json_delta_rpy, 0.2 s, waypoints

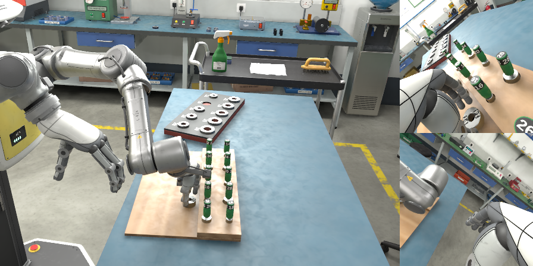R 495 -355 261, 0 0 -100, 100 0 0, 104, tips 9 -10 133, 25 112 135, 7 113 135, -11 113 131. L 655 -84 39, 0 4 -100, -8 -100 -4, 42, tips 14 -21 134, 26 -79 135, 6 -79 136, -11 -43 71. Base. Camera 795 -954 694, -12 88 -46, 99 15 3

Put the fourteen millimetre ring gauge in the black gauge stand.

{"right": {"position": {"x": -0.3, "y": 0.0, "z": 0.2}, "rotation": {"roll": 0.0, "pitch": 0.1, "yaw": 0.0}}, "left": {"position": {"x": -0.4, "y": -0.4, "z": -10.1}, "grip": 0.26, "thumb": {"thumb_x": 1.0, "thumb_y": -9.0, "thumb_z": 0.0}, "index": {"index_x": 0.0, "index_y": 5.0, "index_z": 0.0}, "middle": {"middle_x": 0.0, "middle_y": 5.0, "middle_z": 0.0}, "ring": {"ring_x": 0.0, "ring_y": -0.2, "ring_z": -0.3}}, "base": {"forward": 0.0, "left": 0.1, "turn_left": 0.0}}
